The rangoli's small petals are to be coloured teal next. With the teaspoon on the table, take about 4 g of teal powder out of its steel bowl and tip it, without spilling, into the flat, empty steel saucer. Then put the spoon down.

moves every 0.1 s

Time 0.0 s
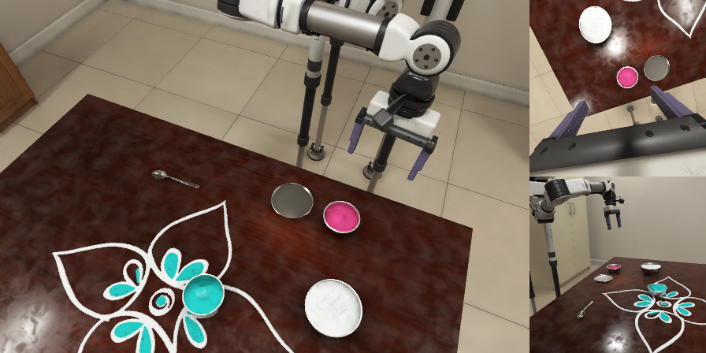C554 R559641356491599486414499551110e492591417

R500500500500500500493
R491503503500503500500
R476507507499508501484
R462511511498513501500
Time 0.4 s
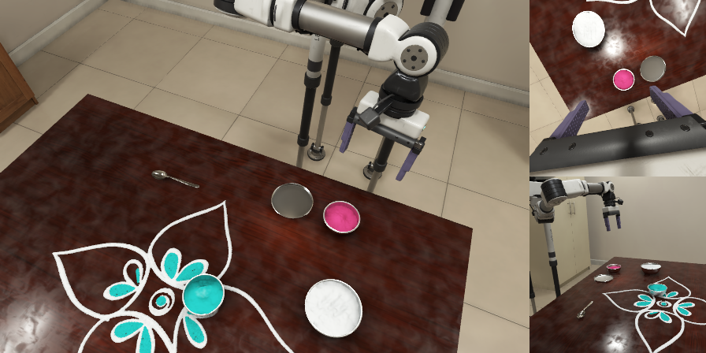C554 R553643357489598486418499557101e490592421

R453514513498516501476
R450516515498517501500
R449517515499517502490
R449518516499517502500e488511538
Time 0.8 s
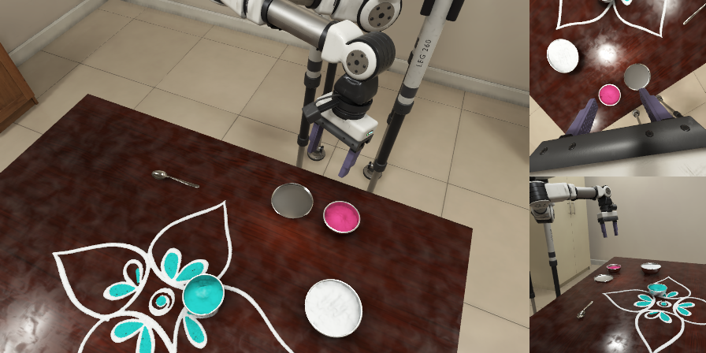C554 R532650363484598487434499575074e483594437

R449519515498518502490
R449520515498518502500
R450520515499517503490
R450521515499517503500
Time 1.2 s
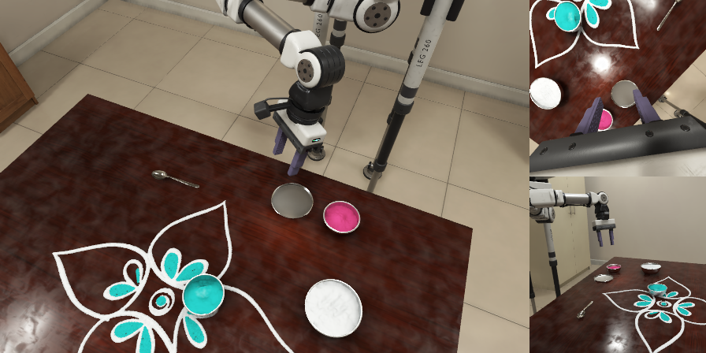C554 R514657368479597489452500588054e480599451

R450522516499517503493
R451522516499517502500
R452523515499516502496
R452524515500516503500
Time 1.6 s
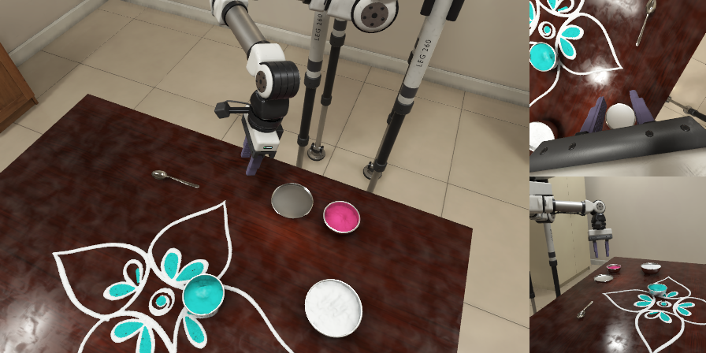C554 R491667374474596494477500597043e478603462

R452525515500516503497
R453525515500516503500
R453526515499516503493
R454528515500516503500
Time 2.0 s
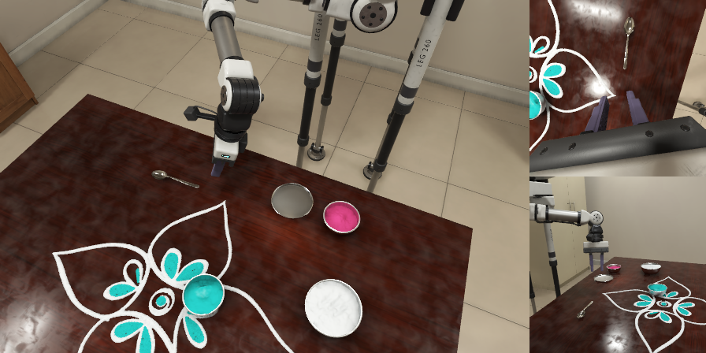C554 R471678380470595500501500600033e478608468

R455529515500516503500
R458529514500515502500
R460528514500514502500
R466524511500511502500
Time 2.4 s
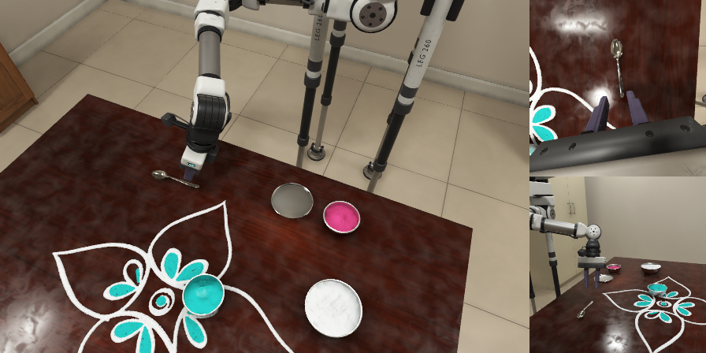C554 R454690385468595507522500598033e478614469

R474519508500509502500
R484512505500506502500
R493505502
hold
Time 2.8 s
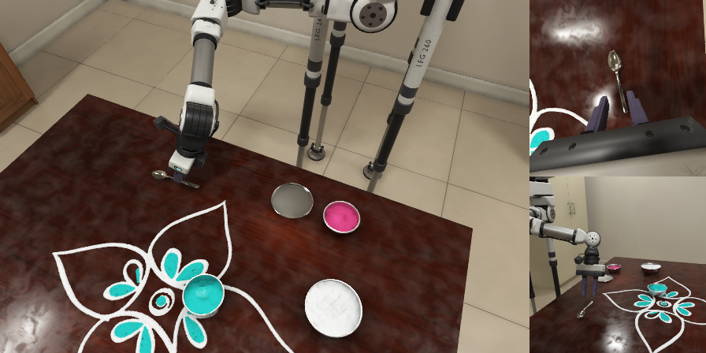C554 R448694387467594510529500596033e478617468

hold
R497507502
R494514505
R493520506
R493521505500501500500
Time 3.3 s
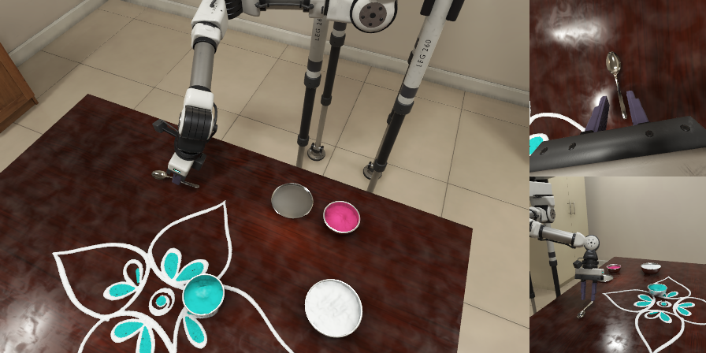C554 R446699388467594510529500596033e478620469

R495518503
R498513502
R499509501
R499508500
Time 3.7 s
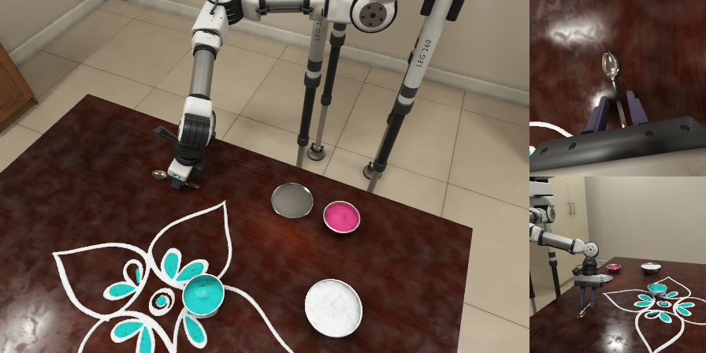C554 R445705389467594510529500596033e478623469

hold
R500503500
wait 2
R500501500
R500499500500500500468
hold
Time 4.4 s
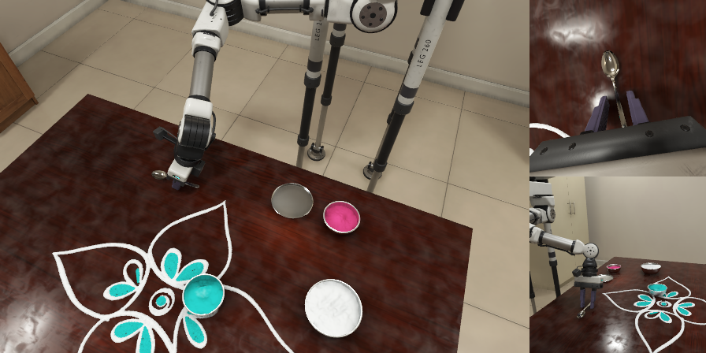C554 R445706389467594510530500596033e478623469

hold
hold
hold
hold
R501498499
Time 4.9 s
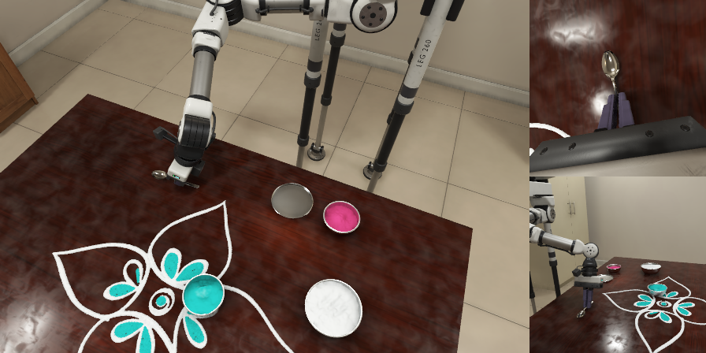C554 R445705389467594510530500596006e478623469

R503488495500499498500
R506477489500498497500
R511472481499497496500
R516474474498497494500
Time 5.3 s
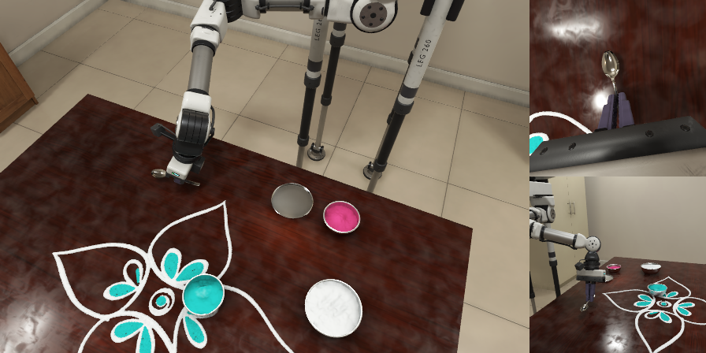C554 R447698385470595508527500596006e477620467

R520476465498495492500
R524478459498494490500e498499473
R526481455498493490500e499502468
R527483454498493489500
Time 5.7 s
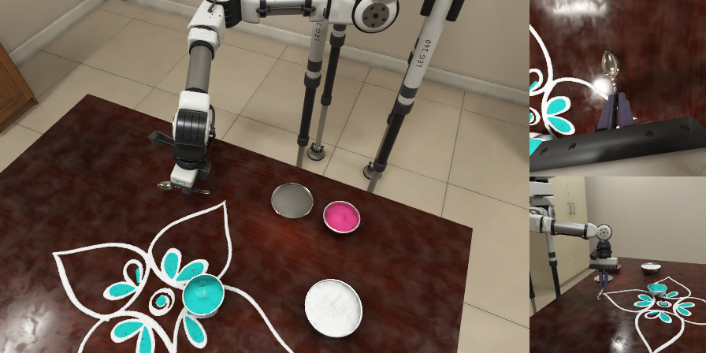C554 R456690372480598504520500598006e477619456

R526485453498493489500
R526487454498494489500
R526490454498493489500
R526493453498493489500
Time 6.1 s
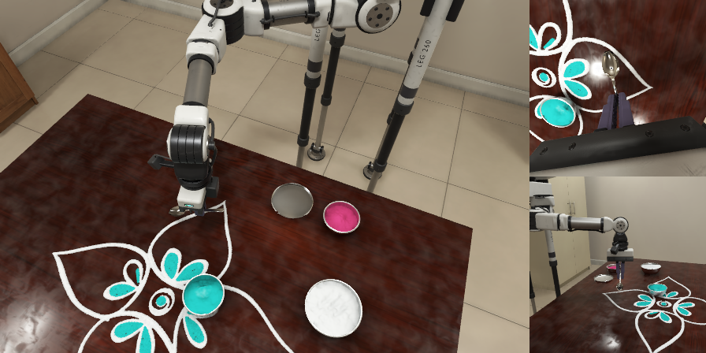C554 R467683353496600501511499599006e479620440

R526495453499493489500
R525497453499493489500
R525499453500493490500
R524501454500493490500
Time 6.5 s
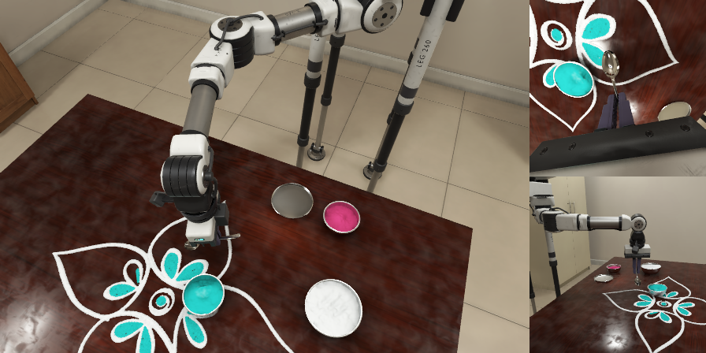C554 R479681331514599501499500600006e486622420

R523502456500494490500
R520504460500495491500
R516504468500495493500
R511504477500496495500
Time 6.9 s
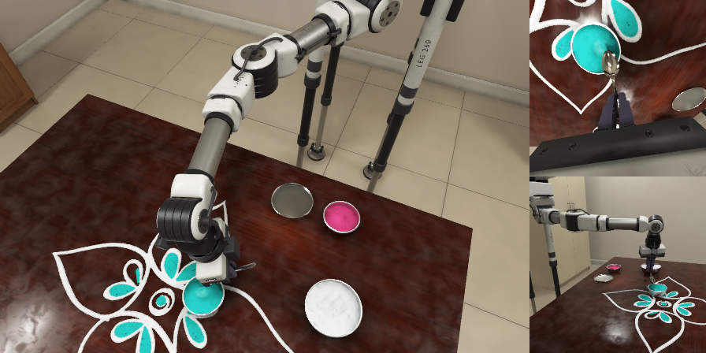C554 R488683315527596503490500600006e499624400

R505502488
hold
hold
hold
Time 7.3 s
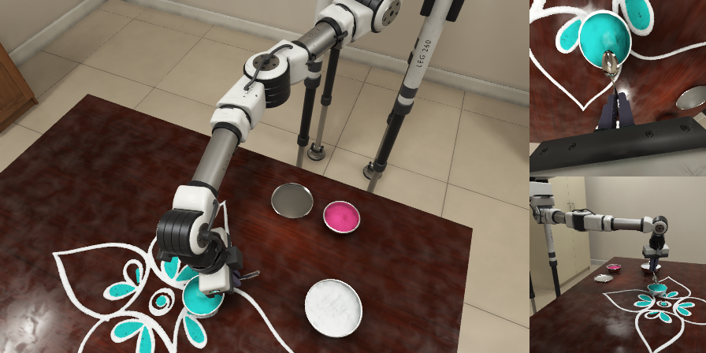C554 R489683312529596503488500599006e504625395

R500500500
hold
R500504500
R499512500
R498517499
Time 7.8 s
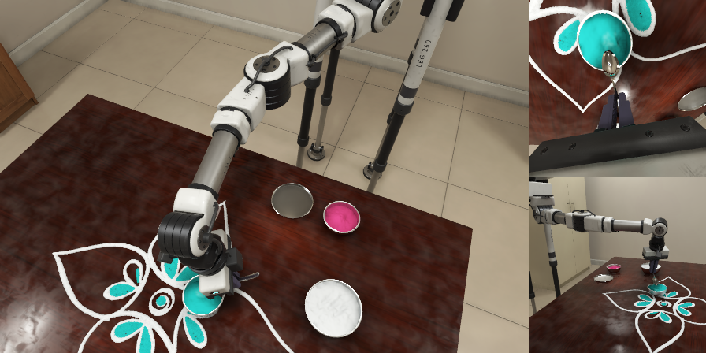C554 R489687312529596503489500599006e504626395

R497518498
R495515498500500502500
R493512499500500505500
R490508499499500508500
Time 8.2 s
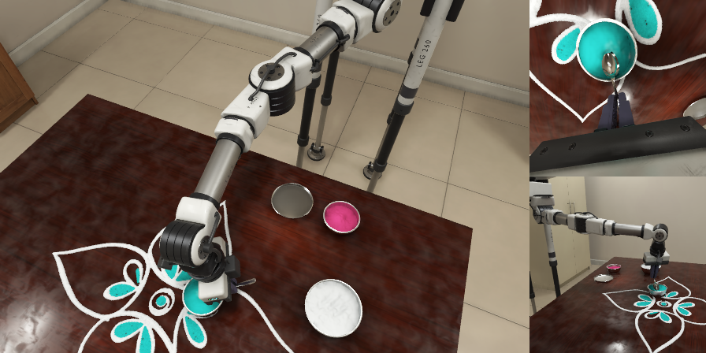C554 R487692311525597503489500599006e506628393

R490507499499500509500
R490506499498500511500
R492507499498500513500
R494504500499500512500
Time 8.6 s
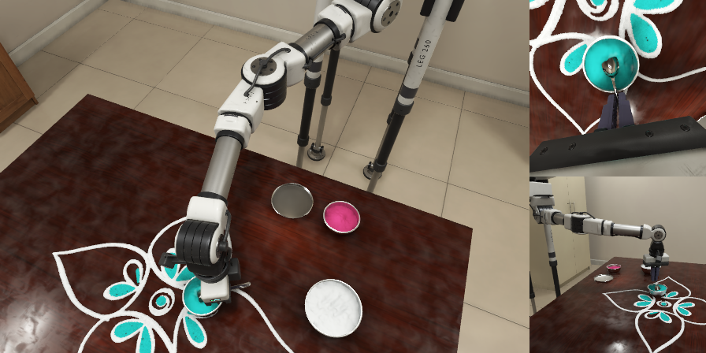C554 R483695311509600501489500599006e502628397

R497499500
R498493499
R500490499500500499500
R501490500500500500500
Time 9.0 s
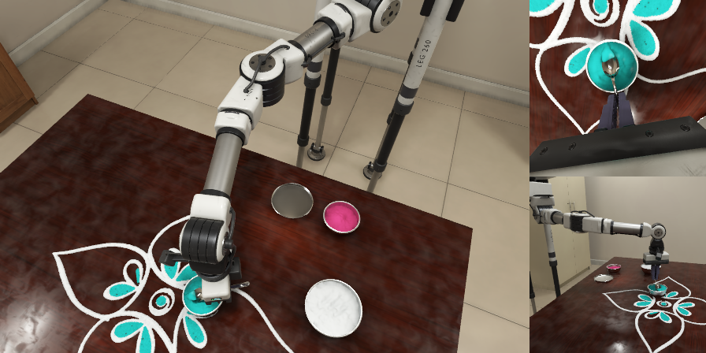C554 R483692311506600501489500599006e501626397

R502492500499500504500
R503496500499500509500
R504500500499499515500
R504503500498499518500
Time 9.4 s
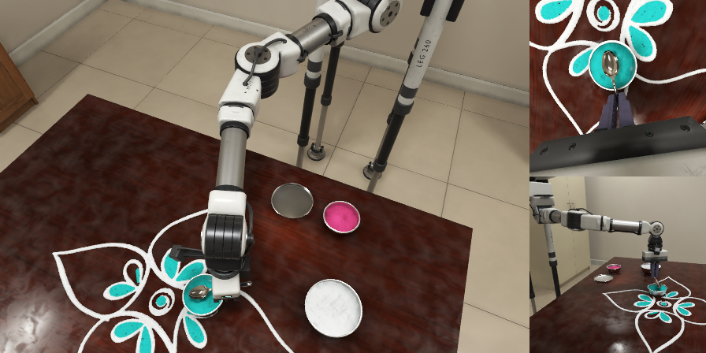C554 R484691311494600500489500599006e499623400

R504505500497500519500
R504504502498499518500
R505501504498498517500
R508498509498495513500
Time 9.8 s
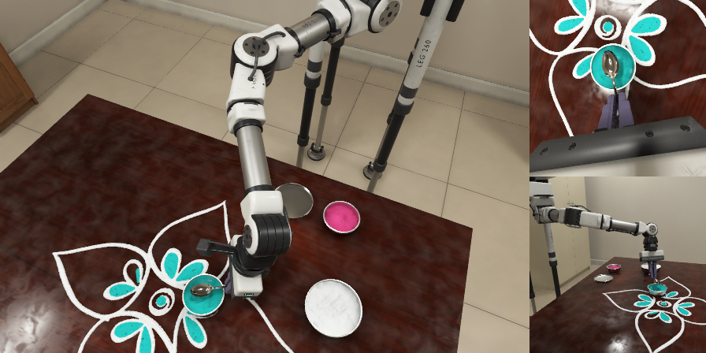C554 R486693312466594495487500599006e497620403

R511496518499491509500
R513495525500488505500
R514496528500487502500e481492531
R516497531500486500500
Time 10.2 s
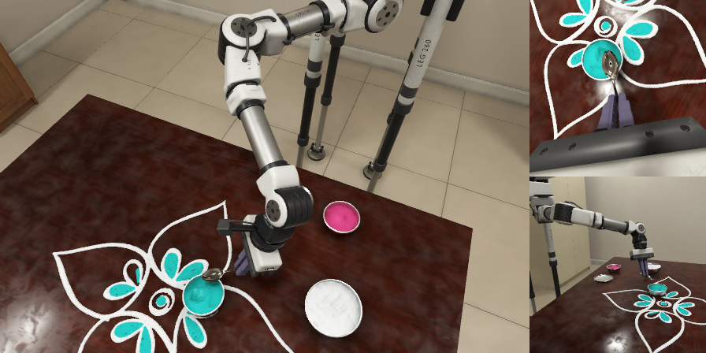C554 R491691323461591488470500595006e490615412

R518499534501484499500
R519499537501482499500
R519499539501480499500
R520499539500480499500
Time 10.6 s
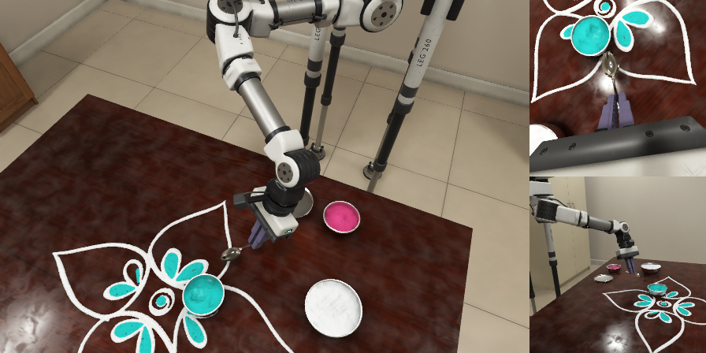C554 R498690336465591479449500586006e483611427

R519500539500480500500
R518500539501480500500
R517500539501480500500
R517500538501481499500
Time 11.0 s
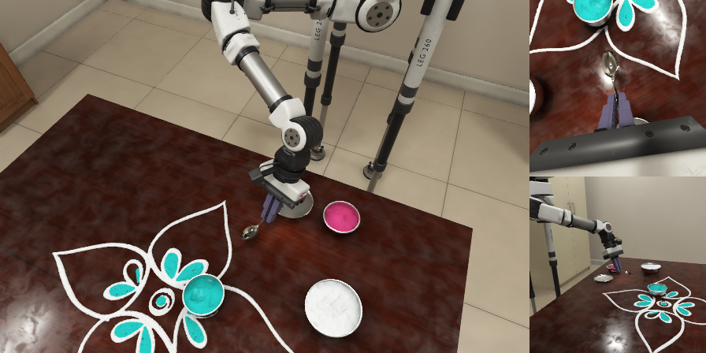C554 R505690352472591470427500568006e479608444

R517501537500481499500
R517502536500480499500
R516503536500480500500
R515503535501480500500e503488537
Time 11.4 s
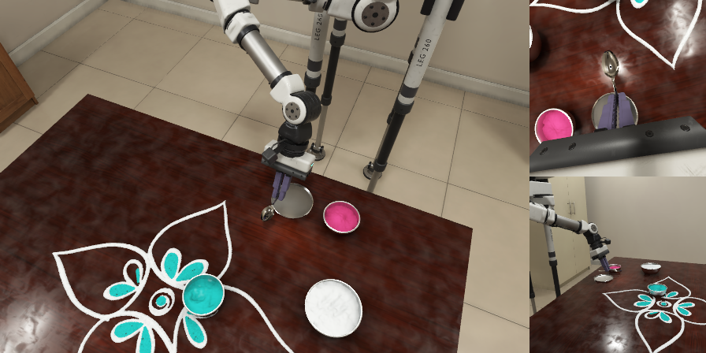C554 R512691369482591463409500542006e478605460

R515504534501480500500e505487535
R514506534501481499500e507488534
R514509533501481499500e507490531
R512512530501483499500e507491524
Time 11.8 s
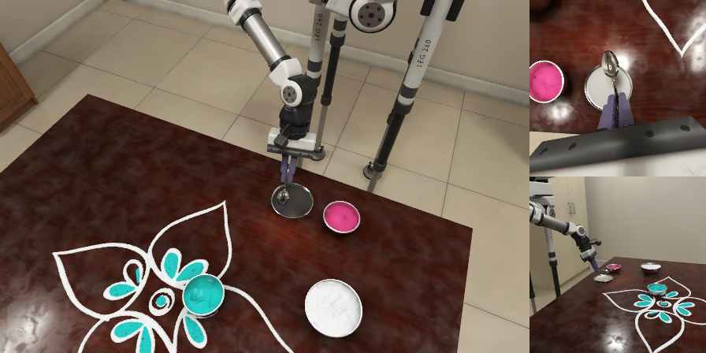C554 R518694383494592461401500516006e480600474

R511513524502485499500e505495515
R508513519502488500500e503496509
R506510514502491500500
R504506509501495500500
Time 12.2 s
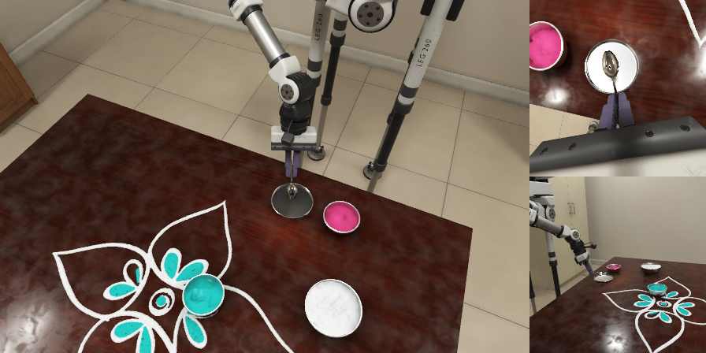C554 R521699390500593462400500500006e482598479

R502503504
hold
hold
hold
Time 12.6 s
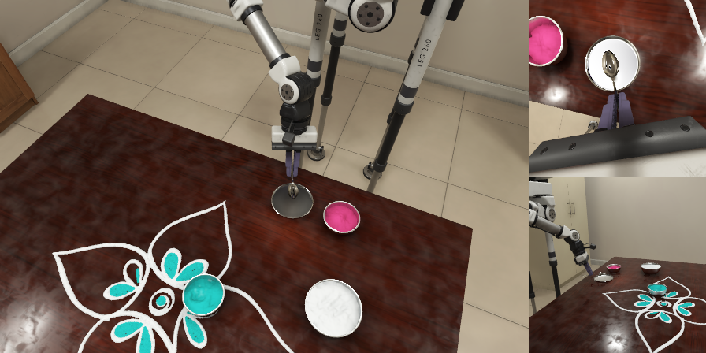C554 R521699391500593462400500500006e482598480

hold
R501500500503500494500
R502501500505500488500e502492496
R503501500506500485500e501498500
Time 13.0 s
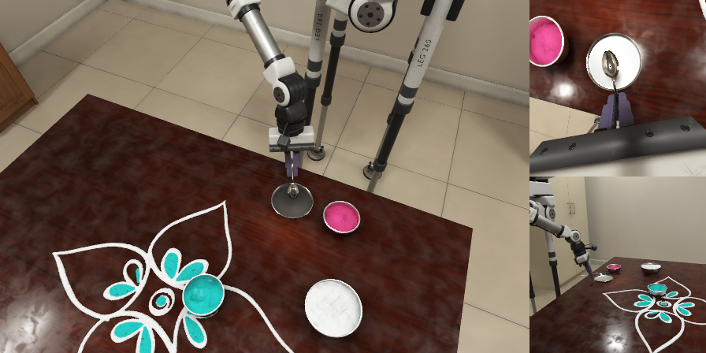C554 R522699391510594467401510500006e482596478

R504500500507500483500e499503502
R503499499507501482500e499505498
R504500499507502482500
R504500499507502482500
